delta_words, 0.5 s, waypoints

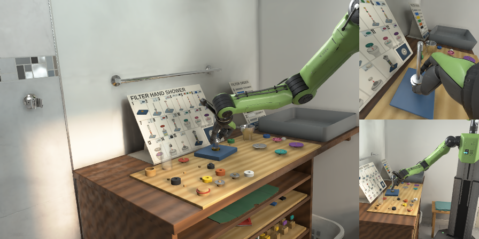R 126 355 1241, -38 87 31, 65 0 76, 22, tips 15 22 124, 16 72 125, 6 45 63, -10 43 55. Base. Camera 427, -1 21 98, 100 6 0

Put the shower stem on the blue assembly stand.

R left 1 near 1 tipnear 3 cw 16 tipright 3 close 15t504529491i503474492m500500500r500500500 B500500500
